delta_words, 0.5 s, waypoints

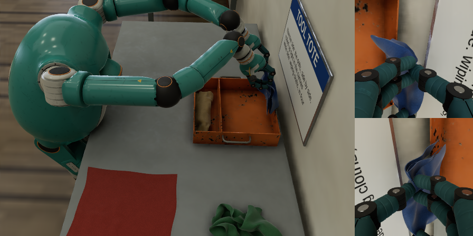R 328 818 986, 62 78 5, -78 62 7, 0, tips 0 -7 145, 12 8 145, -12 6 147. L 331 815 1086, 63 77 -9, 78 -63 3, 0, tips 0 3 146, 12 -6 147, -12 -5 147. Base. Camera 1022, 0 71 70, 100 0 0

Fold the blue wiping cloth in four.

R right 4 down 15 tipright 1t500529481i500481490m500474485 L right 3 down 16 near 1 tipright 1 open 1t500469478i500526486m500525485 B500500500
